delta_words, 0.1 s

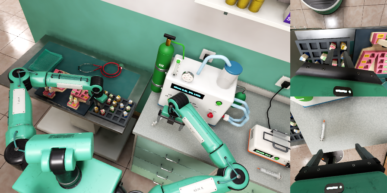R 236 992 542, 0 100 0, 93 0 -37, 110. L -163 1154 740, 0 100 -1, -82 0 57, 33. Camera 1248, 9 81 58, 99 -11 0

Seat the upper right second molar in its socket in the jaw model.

R right 0 tipaway 0 L right 16 down 15 near 11 cw 10
